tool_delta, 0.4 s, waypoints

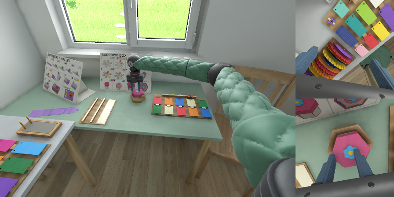R -84 538 822, 0 100 0, 100 0 -10, 38. L -711 246 -8, 0 100 0, 90 0 43, 110. Head -25 37. Camera 624, 0 60 80, 100 0 0

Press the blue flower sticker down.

R500490507500500500500 L501500500
